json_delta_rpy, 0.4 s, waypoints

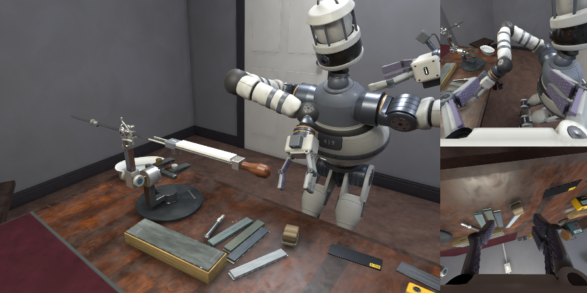R 461 53 109, 68 21 -70, -3 96 27, 73. L 278 179 383, -3 -92 -39, -99 -1 11, 120. Camera 1188 401 555, -70 -60 -38, -64 77 -3

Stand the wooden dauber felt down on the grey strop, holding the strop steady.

{"right": {"position": {"x": 39.2, "y": 25.1, "z": -40.8}, "rotation": {"roll": -15.1, "pitch": -9.3, "yaw": 16.8}}, "left": {"position": {"x": 0.1, "y": 0.2, "z": -0.1}, "rotation": {"roll": -0.1, "pitch": 0.0, "yaw": 0.0}}}
